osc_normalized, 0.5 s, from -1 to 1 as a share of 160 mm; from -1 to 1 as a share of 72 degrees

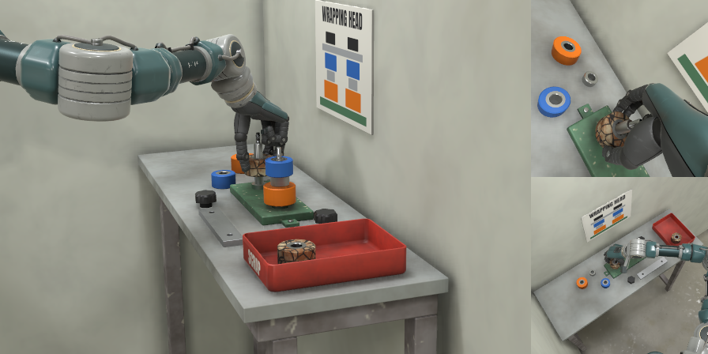R 563 -323 67, -1 -1 -100, 99 17 -1, 47, tips 15 14 124, 24 76 125, 6 76 125, -10 40 62, -21 40 57. Base. Camera -349 -1557 455, 58 77 -26, 79 -61 -3

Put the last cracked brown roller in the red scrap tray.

[-0.032, -0.100, 0.626, 0.000, 0.000, 0.000, 0.34, 0.001, 0.008, -0.004, 0.000, -0.007, -0.004, 0.000, -0.007, 0.001, 0.000, 0.000, -0.016, -0.001, 0.006, -0.024, 0.000, 0.000, 0.000]
